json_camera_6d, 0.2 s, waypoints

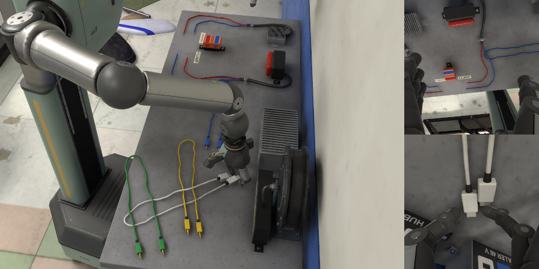R 101 122 1295, 8 65 76, -52 -62 58, 28, tips 0 -24 145, 23 102 130, 0 22 146, -23 102 130. L 184 -461 1398, -1 68 73, -35 68 -64, 126, tips 0 76 145, 23 -74 147, 0 -74 147, -23 -74 147. Base. Camera 1899, 1 -68 -73
{"right": {"position": [0.101, 0.122, 1.295], "rotation": [-0.851, 0.442, -0.285, -0.520, -0.623, 0.585], "gripper": 0.028, "thumb": [0.000, -0.024, 0.145], "index": [0.023, 0.102, 0.130], "middle": [0.000, 0.022, 0.146], "ring": [-0.023, 0.102, 0.130]}, "left": {"position": [0.184, -0.461, 1.398], "rotation": [0.936, 0.264, -0.233, -0.352, 0.683, -0.641], "gripper": 0.126, "thumb": [0.000, 0.076, 0.145], "index": [0.023, -0.074, 0.147], "middle": [0.000, -0.074, 0.147], "ring": [-0.023, -0.074, 0.147]}, "base": [0.000, 0.000, 0.000]}

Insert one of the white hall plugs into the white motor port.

{"right": {"position": [0.087, 0.128, 1.290], "rotation": [-0.851, 0.441, -0.285, -0.519, -0.623, 0.585], "gripper": 0.028, "thumb": [0.000, -0.024, 0.145], "index": [0.023, 0.103, 0.129], "middle": [0.000, 0.021, 0.146], "ring": [-0.023, 0.103, 0.129]}, "left": {"position": [0.184, -0.461, 1.398], "rotation": [0.936, 0.264, -0.233, -0.352, 0.682, -0.641], "gripper": 0.126, "thumb": [0.000, 0.076, 0.145], "index": [0.023, -0.074, 0.147], "middle": [0.000, -0.074, 0.147], "ring": [-0.023, -0.074, 0.147]}, "base": [0.000, 0.000, 0.000]}
